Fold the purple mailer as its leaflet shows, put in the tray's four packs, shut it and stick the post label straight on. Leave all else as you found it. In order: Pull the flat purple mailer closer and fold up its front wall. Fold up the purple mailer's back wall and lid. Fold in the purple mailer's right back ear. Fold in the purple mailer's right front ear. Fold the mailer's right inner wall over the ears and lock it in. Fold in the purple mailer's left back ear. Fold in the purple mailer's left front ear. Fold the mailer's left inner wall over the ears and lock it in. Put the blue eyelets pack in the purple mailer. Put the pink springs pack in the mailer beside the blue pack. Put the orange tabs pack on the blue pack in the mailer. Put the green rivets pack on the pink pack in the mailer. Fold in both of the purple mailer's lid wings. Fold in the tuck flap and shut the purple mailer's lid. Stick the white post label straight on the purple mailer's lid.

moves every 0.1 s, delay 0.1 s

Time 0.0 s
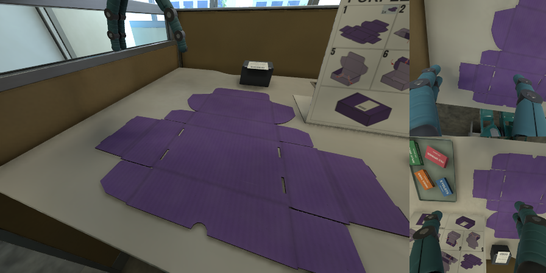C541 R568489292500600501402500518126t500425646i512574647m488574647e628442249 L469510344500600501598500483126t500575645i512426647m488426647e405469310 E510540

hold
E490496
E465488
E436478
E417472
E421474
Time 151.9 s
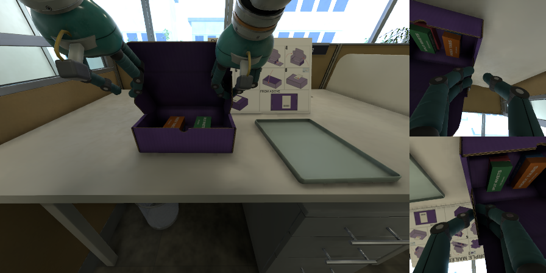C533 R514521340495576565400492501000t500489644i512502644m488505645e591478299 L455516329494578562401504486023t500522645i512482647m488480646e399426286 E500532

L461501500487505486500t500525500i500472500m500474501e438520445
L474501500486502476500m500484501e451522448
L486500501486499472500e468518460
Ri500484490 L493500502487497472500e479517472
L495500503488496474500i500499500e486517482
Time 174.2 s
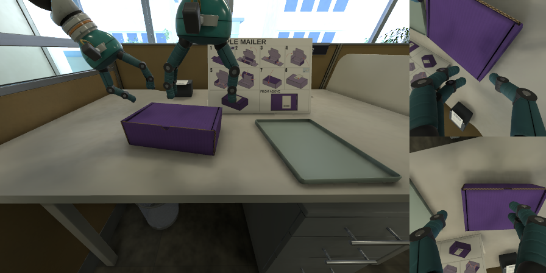C533 R501519329495599511401494513120t500431646i512566647m488569647e575472305 L452524357545586524417550475046t500530645i512461646m488471647e382466282 E500532

R541489491498495504500t500496498 L501488491508469499500i500512500m500504500e489493487
R542489490499495504500t500498499 L501488491509469497500t500493498i500506499m500505499e491509490
R543490490499494504500i500501500 L500488492512469494500t500499500i500502500m500501500e492517491
R544490490498494504500 L499489493514469492500t500498500i500502500m500502500
R532490493499496504500 L500486494516470489500t500493498i500508499m500506499
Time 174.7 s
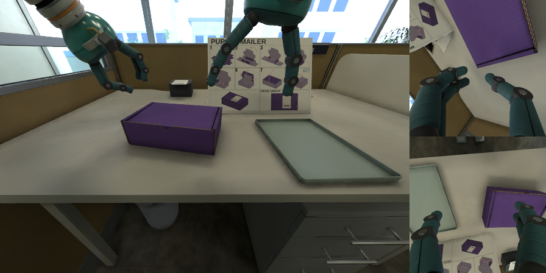C533 R524513324486599509401486503126t500425645i512574646m488574647e601471295 L452517352524577559445561443028t500521644i512474646m488478646e376465276 E500532

R514497496 L501488493517472487500t500502500i500503500m500499500
L500488493518474485500t500503501
L499488493520476484500i500499501
L500491495516483487500
L500495498508492494500
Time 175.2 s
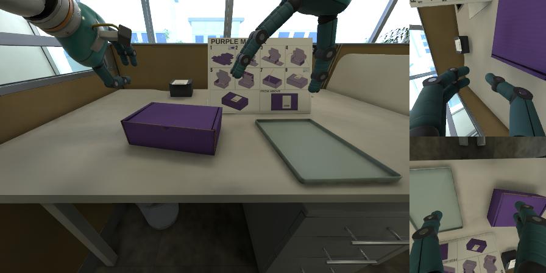C533 R532511322482598507402482499126t500425645i512574647m488574647e610469289 L451509349503550587492587451028t500523645i512477646m488478646e378478276 E500532

hold
hold
L500501500
hold
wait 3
B501500498
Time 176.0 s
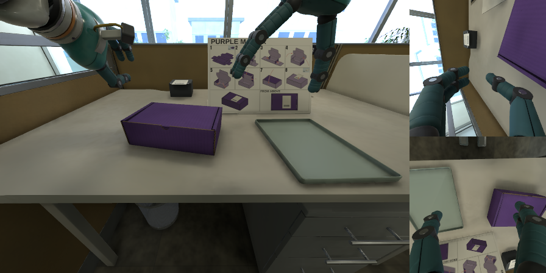C533 R532511322482598507402482499126t500425645i512574647m488574647e609469289 L451508348500544590500590456029t500523645i512477647m488477646e379482276 E500532

B507501487
B517501470
B526501455
R501502503 B530501450
B527501454
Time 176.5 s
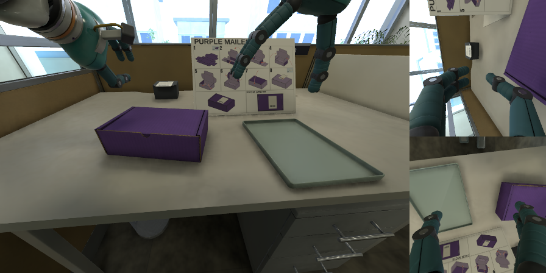C533 R532511322482598507402482499126t500425645i512574647m488574647e608469290 L451508348500544590500590456029t500523645i512477647m488477646e378482272 E500532

B517501469
hold
hold
hold
hold
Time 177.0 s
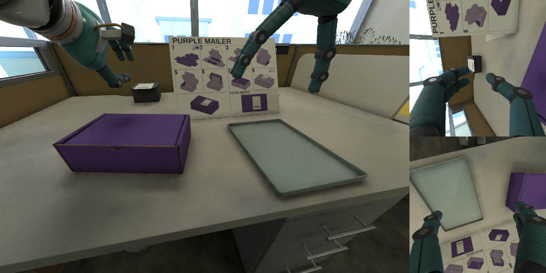C533 R532510322482598507402482499126t500425645i512574647m488574647e610469289 L451508348500543590500590457029t500523645i512477647m488477646e379482277 E500532

hold
hold
hold
hold
hold
